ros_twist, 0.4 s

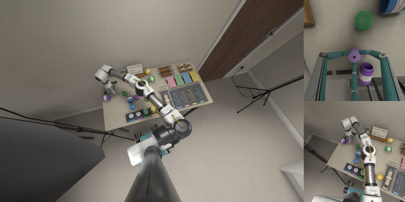R 657 142 42, 0 0 -100, -72 69 0, 35, tips 0 -23 200, 21 12 199, -20 12 200. Camera 51 -26 1016, 32 -15 -93, -42 -91 0

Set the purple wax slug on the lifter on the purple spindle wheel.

twist: {linear: {x: -0.013, y: -0.005, z: 0.040}, angular: {x: 0.00, y: 0.00, z: 0.03}}
gripper: {position: 0.019}
thumb: {thumb_x: 0.000, thumb_y: 0.014, thumb_z: -0.004}
index: {index_x: -0.016, index_y: -0.010, index_z: -0.006}
middle: {middle_x: 0.017, middle_y: -0.010, middle_z: -0.006}
